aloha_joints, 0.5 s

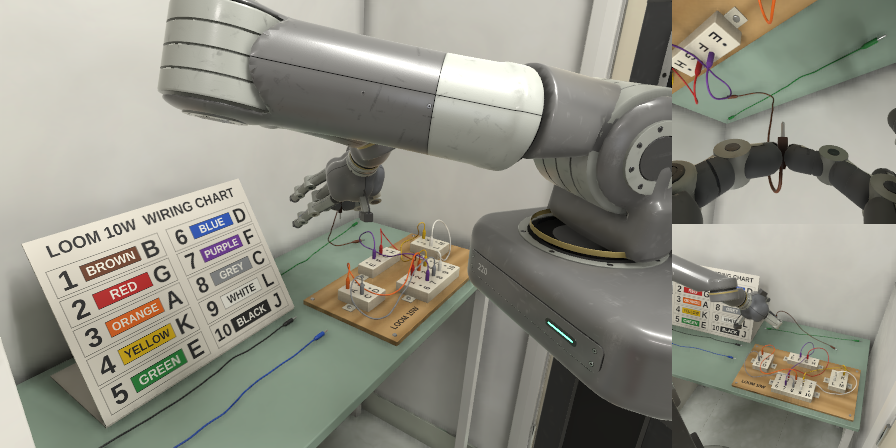R joints 6 77 -76 135 -30 -58 36, 179 -540 204, 2 -68 -73, 100 -3 6, 1, tips 0 -14 158, 30 95 176, 0 10 161, -30 94 176. Torso joints 849. Base. Camera 464 377 562, -27 -88 -38, -96 29 1
[0.111, 1.342, -1.330, 2.355, -0.523, -1.021, 0.632, 0.01, 0.000, -0.014, 0.158, 0.030, 0.095, 0.176, 0.000, 0.010, 0.161, -0.030, 0.094, 0.176, 0.849, 0.000, 0.000, 0.000]

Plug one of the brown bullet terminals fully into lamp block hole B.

[-0.036, 1.467, -1.067, 2.337, -0.401, -0.536, 0.801, 0.00, 0.000, -0.003, 0.152, 0.030, 0.094, 0.176, 0.000, -0.007, 0.149, -0.030, 0.094, 0.176, 0.849, 0.000, 0.000, 0.000]
